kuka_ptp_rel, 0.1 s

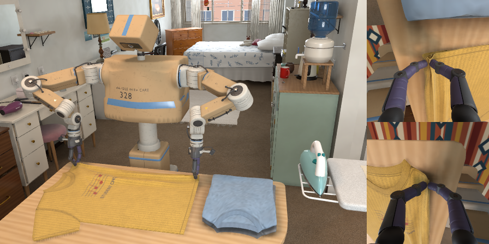R joints 86 53 -125 137 -61 -37 -14, 238 -314 33, 14 0 -99, -99 1 -14, 0, tips 0 -10 144, 0 7 144. L joints 86 55 -124 136 -62 -37 -15, 240 316 34, 14 0 -99, 99 0 14, 2, tips 0 11 144, 0 -8 144. Torso joints 535. Base. Camera 1523 600 831, -90 -24 -37, -24 97 -3

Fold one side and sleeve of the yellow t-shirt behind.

R: PTP_REL {A1 -0.88, A2 0.02, A3 -0.19, A4 0.36, A5 0.15, A6 -0.82, A7 0.14}
L: PTP_REL {A1 -0.89, A2 0.85, A3 -0.14, A4 0.22, A5 0.82, A6 -0.39, A7 -1.07}
L: GRIP(0.0)
